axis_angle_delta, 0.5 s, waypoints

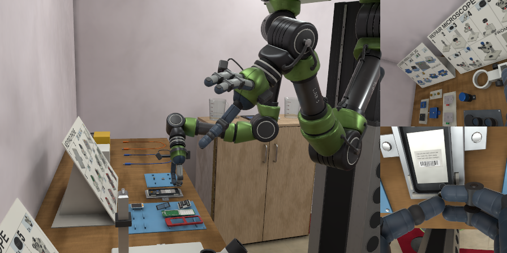R 449 -310 30, 4 12 -99, -28 -95 -13, 0, tips 0 -8 129, 12 6 131, -12 5 130. L 703 348 432, 90 24 -37, -19 -55 -81, 126, tips 0 75 145, 12 -74 147, -12 -74 147. Base. Camera 1049 942 557, -45 -87 -21, -89 45 3

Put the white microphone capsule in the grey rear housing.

right position: -0.1 0.0 -1.1; rotation: -0.98 -0.19 0.02 1.5; thumb: 0.0 0.0 -0.1; index: 0.0 0.0 -0.1; middle: 0.0 0.0 0.0
left position: 0.0 0.0 0.0; rotation: 0.04 -1.00 -0.05 0.5
base: 0.0 0.0 0.0
